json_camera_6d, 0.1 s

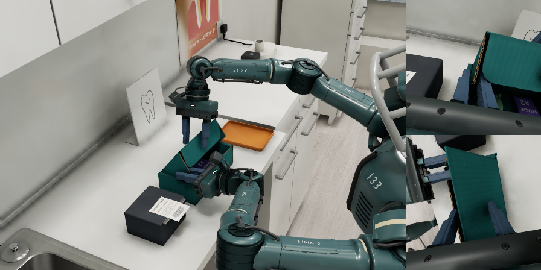R -22 19 1310, -6 97 24, -86 -17 49, 50. L -54 105 1260, -84 -10 54, 51 -47 72, 14. Base. Camera 867, -4 -83 -55
{"right": {"position": [-0.022, 0.019, 1.310], "rotation": [-0.514, 0.178, -0.839, -0.856, -0.170, 0.489], "gripper": 0.050}, "left": {"position": [-0.054, 0.105, 1.260], "rotation": [-0.183, -0.875, -0.449, 0.513, -0.474, 0.715], "gripper": 0.014}, "base": [0.000, 0.000, 0.000]}

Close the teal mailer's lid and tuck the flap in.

{"right": {"position": [-0.022, 0.020, 1.310], "rotation": [-0.515, 0.177, -0.839, -0.856, -0.165, 0.490], "gripper": 0.049}, "left": {"position": [-0.046, 0.107, 1.256], "rotation": [-0.184, -0.875, -0.448, 0.512, -0.474, 0.716], "gripper": 0.014}, "base": [0.000, 0.000, 0.000]}
